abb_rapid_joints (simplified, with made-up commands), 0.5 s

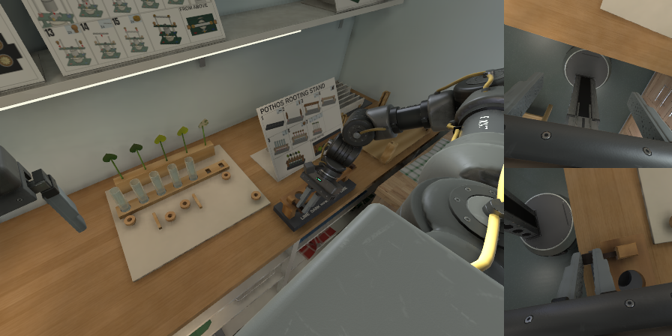R joints 90 85 -125 108 -42 20 -156, 335 -446 1003, 5 54 -84, 100 -7 1, 14. L joints 145 12 -113 121 -51 41 -157, 380 75 1348, 0 0 -100, 0 -100 0, 110. Torso joints 918. Base. Head -40 46. Camera 112 -52 1615, 53 -45 -72, -64 -77 0
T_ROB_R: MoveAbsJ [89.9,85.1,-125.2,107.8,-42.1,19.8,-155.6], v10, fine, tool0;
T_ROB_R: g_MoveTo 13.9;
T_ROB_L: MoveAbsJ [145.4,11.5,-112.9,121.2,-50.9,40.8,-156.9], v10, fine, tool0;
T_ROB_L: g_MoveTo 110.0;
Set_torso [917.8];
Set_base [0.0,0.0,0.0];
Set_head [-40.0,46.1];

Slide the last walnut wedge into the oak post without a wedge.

T_ROB_R: MoveAbsJ [89.7,83.9,-124.9,106.6,-41.8,20.5,-155.3], v20, fine, tool0;
T_ROB_R: g_MoveTo 0.0;
T_ROB_L: MoveAbsJ [145.4,11.5,-113.0,121.1,-50.9,40.9,-157.0], v10, fine, tool0;
